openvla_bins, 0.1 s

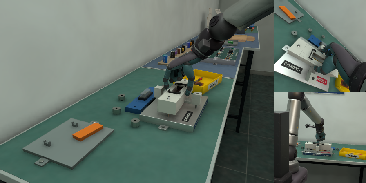R 134 -5 753, 0 93 37, -90 -16 41, 33, tips 16 14 124, 16 79 126, 7 45 63, -10 42 56, -22 42 51. Camera 346, 0 -93 -36

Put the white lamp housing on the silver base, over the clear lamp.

127 130 129 128 128 128 49 128 128 128 128 128 128 128 128 128 128 128 128 128 128 128
